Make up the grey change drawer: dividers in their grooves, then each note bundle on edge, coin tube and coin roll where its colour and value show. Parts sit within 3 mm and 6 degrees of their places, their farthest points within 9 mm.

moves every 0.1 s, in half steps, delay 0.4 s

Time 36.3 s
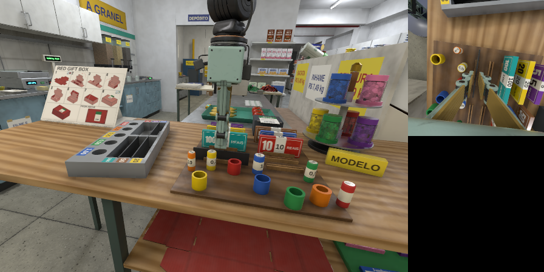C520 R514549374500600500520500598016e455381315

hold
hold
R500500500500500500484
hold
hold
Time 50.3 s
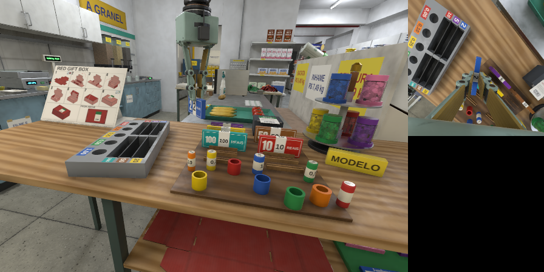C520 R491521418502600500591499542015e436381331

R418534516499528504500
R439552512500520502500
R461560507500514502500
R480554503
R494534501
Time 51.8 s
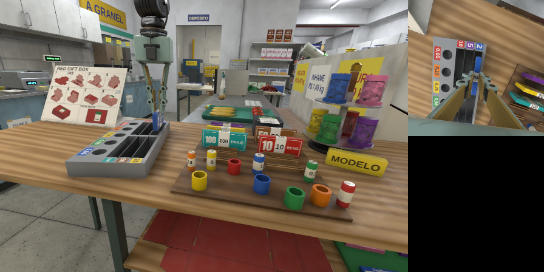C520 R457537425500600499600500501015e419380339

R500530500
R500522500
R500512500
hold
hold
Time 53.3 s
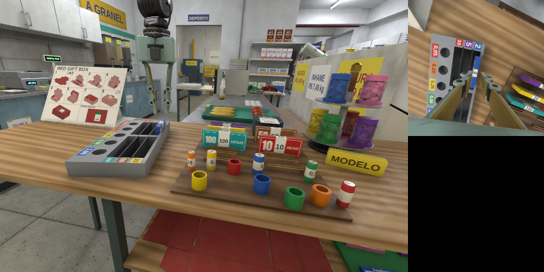C520 R459536425500600500600500507025e421381339

R565500501502464500500
R565502501500464498500
R567502501500464498500
R565498501502464498500
R565500499502464498500
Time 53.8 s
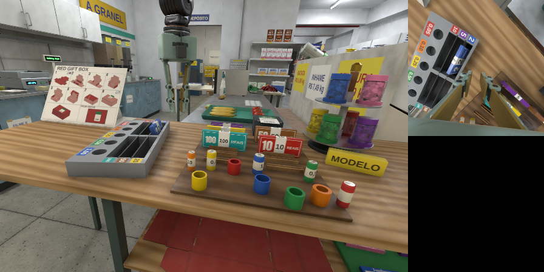C520 R477534425499600500591501542026e430384339

R565500501502462498500
R565500501500462498500
R565500501500464498500
R565502501502464498500
R565500501502464498500
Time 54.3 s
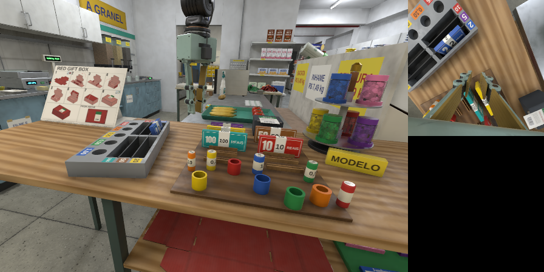C520 R495534425499600500572501570026e439390339

R565502499502464498500
R563506501500464498500
R559516500500468498500
R551530501502472500500
R533534501502482500500
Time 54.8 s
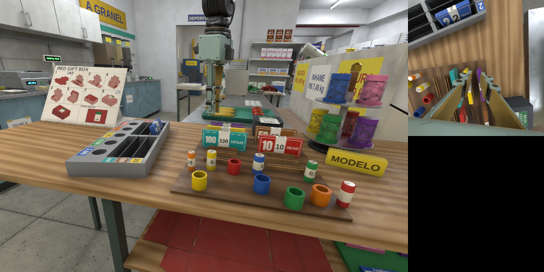C520 R510534425500600500547500588026e449397339

R518526499502490498500
R506514501
hold
hold
hold
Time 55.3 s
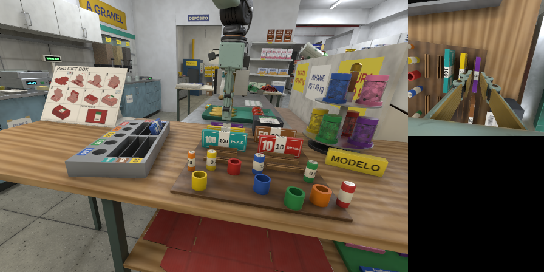C520 R524540425499600500521501598026e458406341

R500512500
R500524500
R500530502
R500526500
R500516500
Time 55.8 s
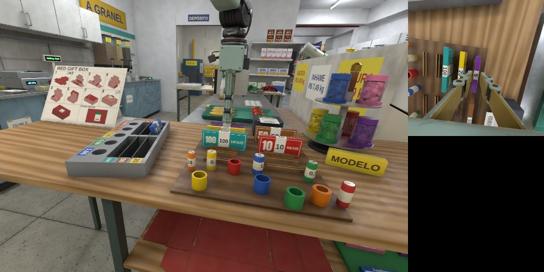C520 R525541425500600500520500598026e458407341

hold
hold
hold
hold
R500500500500500500474
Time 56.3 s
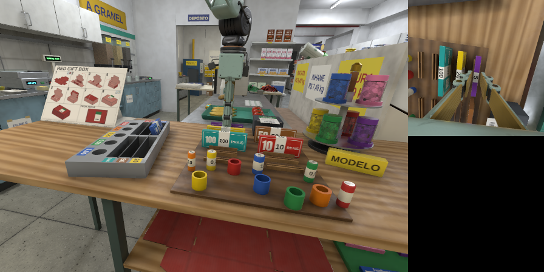C520 R525547425500600500520500598026e459409342

hold
hold
hold
hold
hold
hold
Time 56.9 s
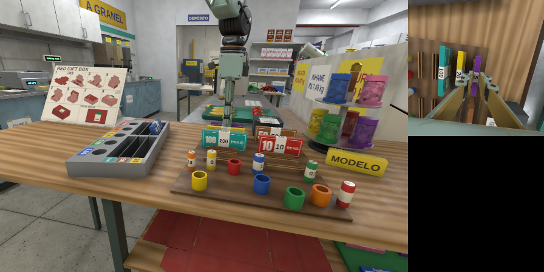C520 R525547425500600500520500598015e459409342

hold
R500488500
R498472500
R492442499500504500500
R484418501500508500500
R463404498498518500500
R443410500498528500500
R429436500498534500500
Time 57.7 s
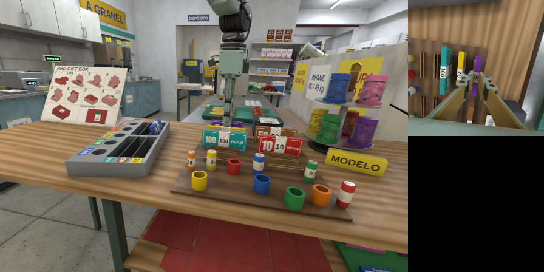C520 R524543425500600500521500598015e459408342

R425458501498536502500
R423482499498538502500
R422494497498540502500
R423500499498540502500
R425500499498538502500
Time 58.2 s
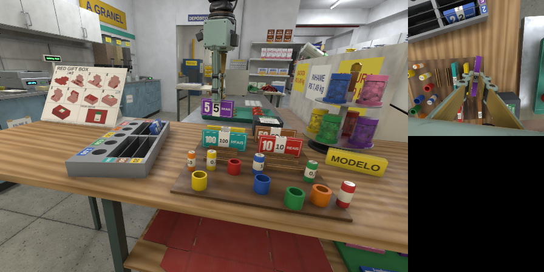C520 R512523425501600501542499591015e448394337

R423498499501538504500
R423498499500538502500
R423498499500538502500
R423500501498538502500
R423500499498538502500
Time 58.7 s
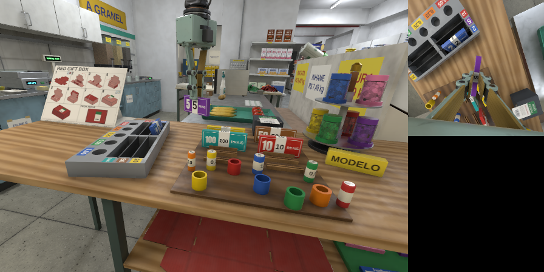C520 R492521425501600500571499570015e437385335

R425500499498538502500
R425498499500538502500
R423504499501538504500
R425518499500536502500
R429532500498534502500
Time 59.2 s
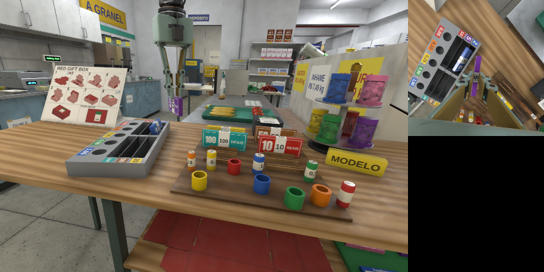C520 R471521425501600500591499541015e425378334

R443550500498528502500
R459560499500522502500
R478552500
R492534499500504502500
R498516498
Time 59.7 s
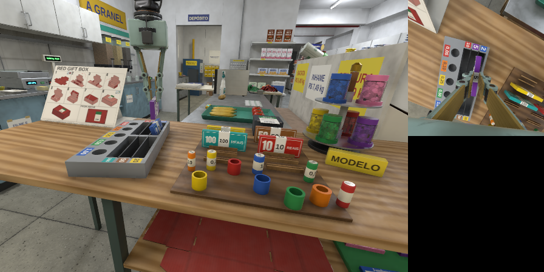C520 R452526425501600500600499509015e415374334

hold
hold
hold
R500506502
R500514502
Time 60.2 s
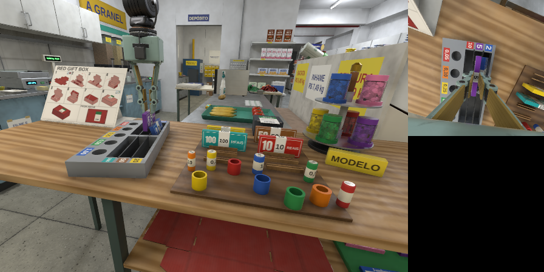C520 R448536425500600499600500501015e414378339

R500526502
R500534500
R500538500502500500500
R500538500
R500530500
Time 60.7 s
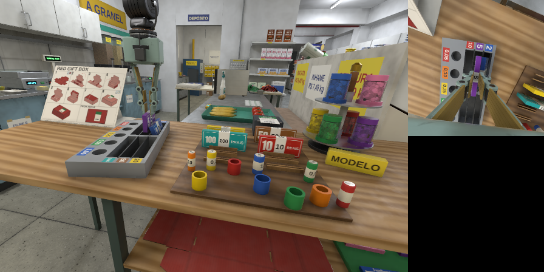C520 R448538425500600499600500501015e415379339

R500522500
R500518500
hold
hold
R502528500
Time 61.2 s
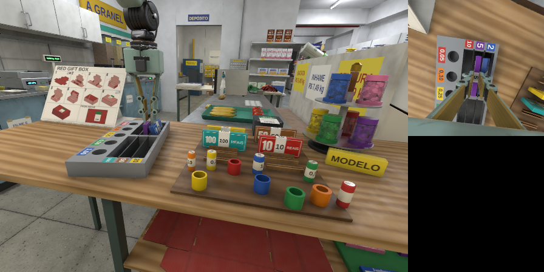C520 R448546425500600500600500501015e416382343

R502538500
hold
R502538500
hold
hold
R502520500
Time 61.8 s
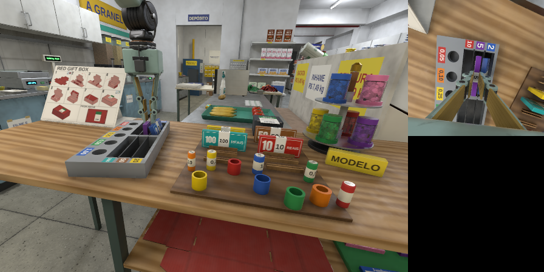C520 R447546425502600500600498501015e415383343

R502506500
R502502500
hold
hold
R502494500
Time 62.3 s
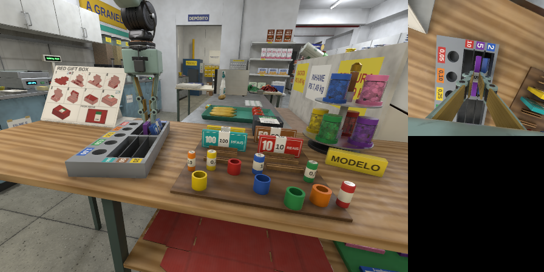C520 R447546425502600500600498501015e415382343

R502484500
R500474498
R500474498
R500484500
hold
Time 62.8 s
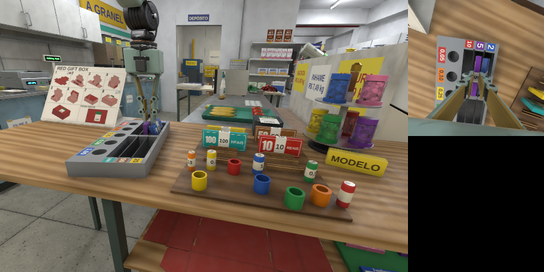C520 R448546425500600500600500501015e416382343

hold
hold
hold
hold
hold
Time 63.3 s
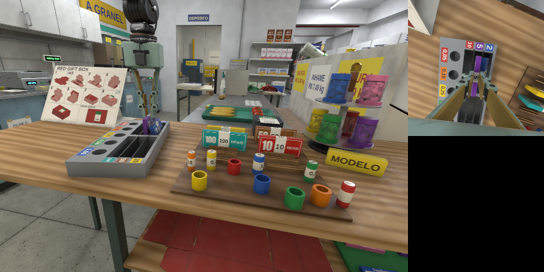C520 R448541425500600500600500501015e415380341

R500508500
R500518498
R500526500
R500522500
R500512500
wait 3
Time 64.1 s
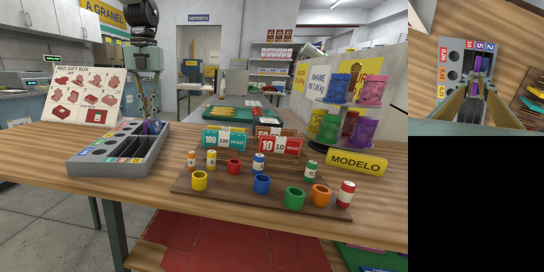C520 R448544425500600500600500501015e416382342

R500494500
R500486500
R500474500
R500470500
R500480500
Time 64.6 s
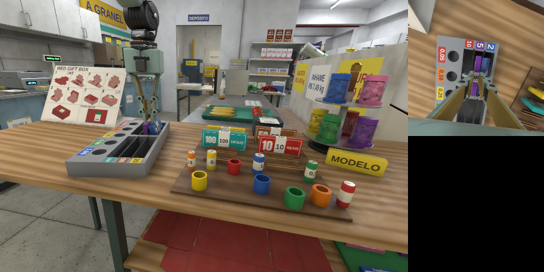C520 R448546425500600500600500501015e416382343

hold
hold
hold
R508486497500498500511
R521472492500494500500
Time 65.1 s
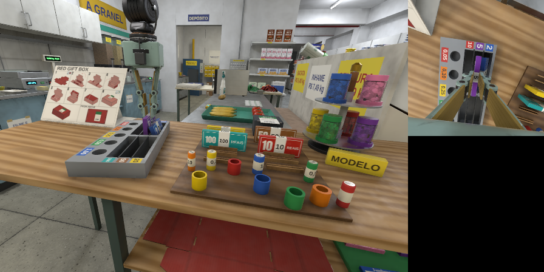C520 R448540425500600500600500501015e415380340

R546466486500484500500
R570474482500476500500
R591488476500470502500
R602496470500468500500
R608502467500466500500
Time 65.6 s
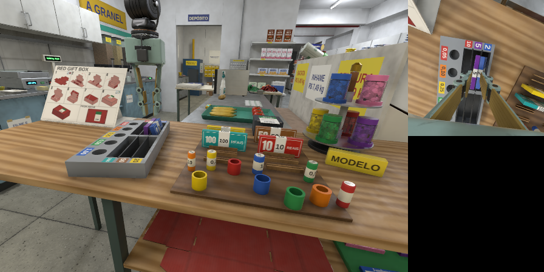C520 R451537424500600500600500505026e416379339

R606500470500466498500
R606500470500466498500
R604502470500466498500
R606502470499464496500
R606500470499466496500
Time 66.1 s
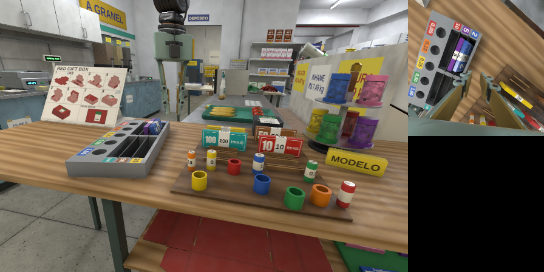C520 R475534417499600501594501533026e428379334

R606500468499466496500
R608502469500466498500
R606502470500466498500
R604500470499466496500
R604500470499464496500
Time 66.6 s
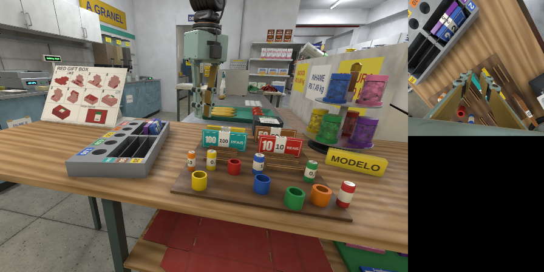C520 R503534409499600500579501561026e444384330

R607500472501464496500
R606502470502466498500
R606502470502466498500
R602502470499468496500
R597504473499470496500
